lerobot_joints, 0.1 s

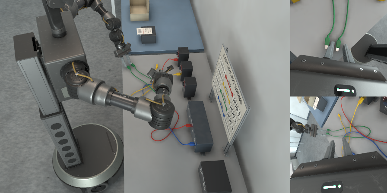R joints 87 46 -102 118 -30 -2 -58, 501 -99 997, 18 73 -66, 61 -61 -50, 25. L joints 70 56 -110 114 -29 -12 -117, 429 230 816, 17 -50 -85, -95 -33 0, 28. Torso joints 775. Base. Camera 68 -1086 2139, 22 59 -78, 94 -35 0
{"right_j1.pos": 86.5, "right_j2.pos": 46.4, "right_j3.pos": -101.6, "right_j4.pos": 117.6, "right_j5.pos": -30.4, "right_j6.pos": -1.7, "right_j7.pos": -58.1, "right_grip.pos": 22, "left_j1.pos": 70.4, "left_j2.pos": 55.9, "left_j3.pos": -109.9, "left_j4.pos": 114.5, "left_j5.pos": -29.1, "left_j6.pos": -11.9, "left_j7.pos": -116.9, "left_grip.pos": 25, "t1.pos": 774.9, "forward.pos": 0.0, "left.pos": 0.0, "turn_left.pos": 0.0}

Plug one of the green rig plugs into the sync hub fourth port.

{"right_j1.pos": 86.5, "right_j2.pos": 46.4, "right_j3.pos": -101.6, "right_j4.pos": 117.5, "right_j5.pos": -30.3, "right_j6.pos": -1.7, "right_j7.pos": -58.1, "right_grip.pos": 22, "left_j1.pos": 68.7, "left_j2.pos": 55.1, "left_j3.pos": -110.0, "left_j4.pos": 112.7, "left_j5.pos": -27.7, "left_j6.pos": -12.0, "left_j7.pos": -118.3, "left_grip.pos": 25, "t1.pos": 774.9, "forward.pos": -0.1, "left.pos": 0.0, "turn_left.pos": 0.0}
